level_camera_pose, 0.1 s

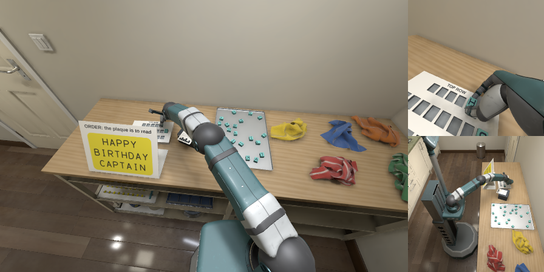R -256 710 687, -45 89 -8, 7 13 99, 10, tips 16 28 124, 15 62 125, 7 44 63. Base. Camera 747, 0 77 64, 100 0 0
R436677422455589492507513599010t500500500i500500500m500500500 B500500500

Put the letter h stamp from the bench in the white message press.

R437678422452587496508509599000t501511497i502491497
